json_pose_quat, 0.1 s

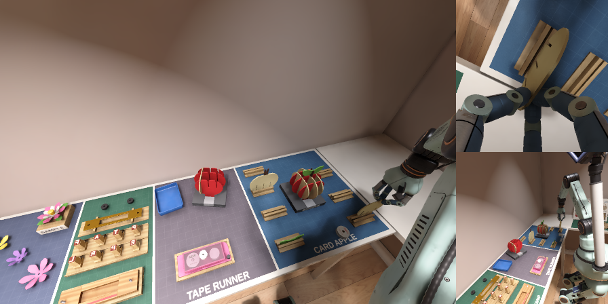R 250 -441 130, 1 -1 -100, 100 1 1, 0, tips 0 -10 146, 6 4 145, -5 4 146. Base. Camera 55 187 689, 71 -20 -68, -28 -96 0
{"arm": {"position": [0.250, -0.441, 0.130], "rotation": [0.007, 0.705, 0.709, 0.000], "gripper": 0.000, "thumb": [0.000, -0.010, 0.146], "index": [0.006, 0.004, 0.145], "middle": [-0.005, 0.004, 0.146]}, "base": [0.000, 0.000, 0.000]}

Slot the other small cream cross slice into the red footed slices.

{"arm": {"position": [0.250, -0.441, 0.131], "rotation": [0.004, 0.706, 0.708, -0.001], "thumb": [0.000, 0.003, 0.140], "index": [-0.009, -0.005, 0.135], "middle": [0.009, -0.005, 0.136]}}
